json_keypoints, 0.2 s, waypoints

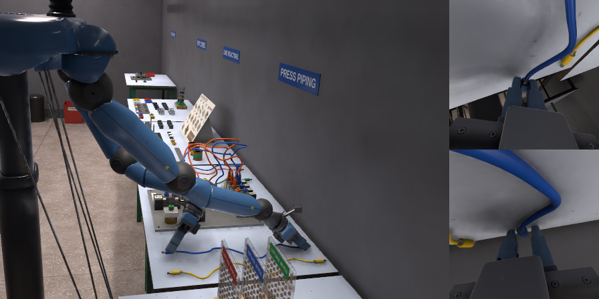R 787 -273 819, 76 -14 -64, 18 98 1, 24. L 323 -185 834, -62 -31 -72, -16 -85 50, 12. Base. Camera -69 -1362 1559, 41 86 -29, 91 -41 7
{"right": {"points": [695.6, -257.0, 895.5, 782.7, -294.8, 818.9, 790.7, -251.7, 819.2]}, "left": {"points": [397.8, -148.1, 920.6, 320.8, -198.7, 842.1, 325.8, -171.5, 826.2]}, "base": [0.0, 0.0, 0.000]}

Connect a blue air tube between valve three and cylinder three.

{"right": {"points": [695.9, -257.0, 895.1, 785.1, -283.2, 818.5, 788.7, -263.5, 818.7]}, "left": {"points": [397.7, -148.0, 920.7, 321.7, -193.6, 839.2, 324.8, -176.6, 829.2]}, "base": [0.0, -0.1, 0.000]}
